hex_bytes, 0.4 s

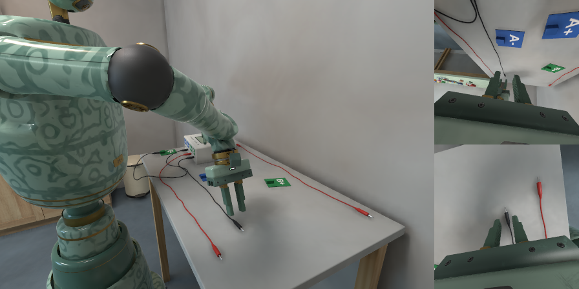R 38 349 512, 17 94 -30, -89 1 -47, 25. L -36 263 831, 11 74 -66, 99 0 16, 28. Base. Camera 400, -1 32 95, 100 3 0

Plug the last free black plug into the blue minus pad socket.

7B28088EE8088047E7C65800800800800800800BFF800800800
